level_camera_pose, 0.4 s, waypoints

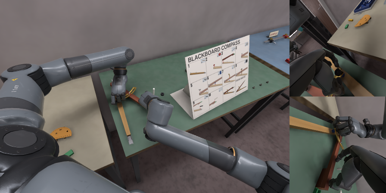R 33 521 401, 34 84 42, -69 -8 72, 35, tips 17 11 123, 27 82 125, 6 44 75, -13 40 67. L -134 537 451, 0 100 1, 3 -1 100, 18, tips 17 -21 107, 26 -68 109, 6 -44 68, -13 -41 61. Base. Head 25 49. Camera 571, 0 75 66, 100 0 0
R508630350534584542431492572035t500500500i500500500m500500500r500500500 L467634363500600501503499600018t500500500i500500500m500500500r500500500 B500500500 E500500

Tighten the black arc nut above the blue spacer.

R509633350534585541431493572035t508501501i500501500 L466634363500600501481498598016t501498500i500499500m500501506r500500505
